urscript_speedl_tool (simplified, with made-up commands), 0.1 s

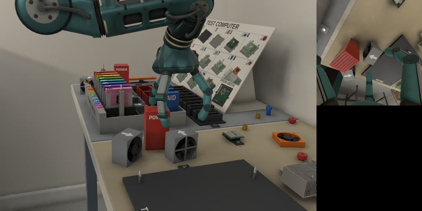R 51 236 651, 9 98 -15, 48 -17 -86, 130, tips 0 -116 131, 45 26 153, -45 26 153. Base. Camera 331, 1 32 95, 100 -3 0

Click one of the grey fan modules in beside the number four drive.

speedl(in_tool([-0.007, -0.014, 0.059, 0.00, 0.00, 0.00]), a=5)
rq_move(31)
set_thumb([0.000, 0.000, 0.000])
set_index([0.000, 0.000, 0.000])
set_middle([0.000, 0.000, 0.000])
set_base([0.000, 0.000, 0.00])
